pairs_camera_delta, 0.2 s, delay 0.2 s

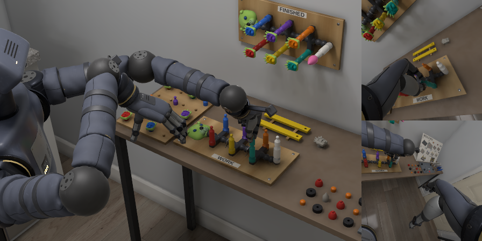R -56 37 1467, 7 81 58, 100 -9 1, 96, tips 15 -12 123, 21 106 124, 4 106 125, -13 107 122, -28 104 102. L 213 48 1778, 7 82 57, -45 54 -71, 0, tips 12 -36 124, 17 -54 125, 7 -44 67, -10 -42 60, -21 -40 54. Base. Camera 1205, -7 -81 -58

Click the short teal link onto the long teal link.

R: position x=-1 y=+0 z=+0 | L: position x=-1 y=+1 z=+0 rotation rx=+0.0 ry=-0.3 rz=+0.2 grip=+7 thumb thumb_x=+1 thumb_y=+8 thumb_z=+0 index index_x=+0 index_y=-10 index_z=+0 middle middle_x=+0 middle_y=+0 middle_z=+0 ring ring_x=+0 ring_y=+0 ring_z=+0 little little_x=+0 little_y=+0 little_z=+0 | base forward=+0 left=+0 turn_left=+0.0
